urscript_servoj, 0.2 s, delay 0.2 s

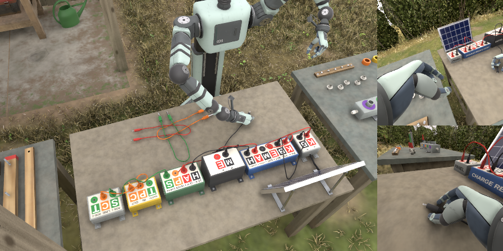R joints 90 25 46 87 -8 -22 -44, 453 21 11, -50 51 -70, 71 71 0, 18, tips 13 18 105, 13 60 105, 5 37 62, -8 34 55. L joints 160 17 -73 126 -70 -22 -21, 347 374 254, 6 -54 -84, -99 -12 0, 14, tips 13 -21 104, 13 -58 105, 5 -37 62, -8 -34 56. Torso joints 713. Base. Camera 1259 -561 1238, -56 17 -81, 30 95 0
servoj([1.5636, 0.4406, 0.8024, 1.5187, -0.1391, -0.3848, -0.7719]) # right
rq_move(200) # right
set_thumb([0.013, 0.018, 0.105]) # right
set_index([0.013, 0.060, 0.105]) # right
set_middle([0.005, 0.037, 0.062]) # right
set_ring([-0.008, 0.034, 0.055]) # right
servoj([2.7914, 0.2929, -1.2716, 2.2013, -1.2267, -0.3903, -0.3595]) # left
rq_move(210) # left
set_thumb([0.013, -0.021, 0.104]) # left
set_index([0.013, -0.058, 0.105]) # left
set_middle([0.005, -0.037, 0.062]) # left
set_ring([-0.008, -0.034, 0.056]) # left
set_torso([0.713])
set_base([0.000, 0.000, 0.0000])

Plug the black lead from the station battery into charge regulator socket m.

servoj([1.5578, 0.4378, 0.8010, 1.5158, -0.1408, -0.3825, -0.7744]) # right
rq_move(222) # right
set_thumb([0.013, 0.023, 0.105]) # right
set_index([0.013, 0.056, 0.105]) # right
servoj([2.7906, 0.2932, -1.2699, 2.1998, -1.2264, -0.3896, -0.3578]) # left
set_thumb([0.013, -0.020, 0.104]) # left
set_ring([-0.008, -0.034, 0.055]) # left
set_base([0.000, 0.000, -0.0004])
